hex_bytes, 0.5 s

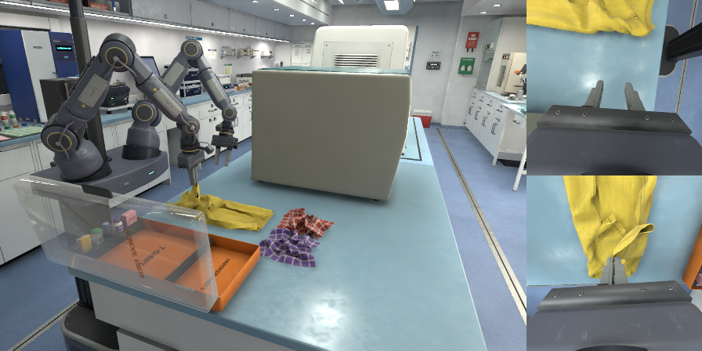R -258 459 1176, 2 100 7, -38 7 -92, 2. L -180 458 1407, -14 93 -34, -92 0 38, 39. Base. Camera 579, 1 34 94, 100 -2 0

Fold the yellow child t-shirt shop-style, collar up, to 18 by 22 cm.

82C555A6673F7FF805FB0800800800800800800A4F800800800
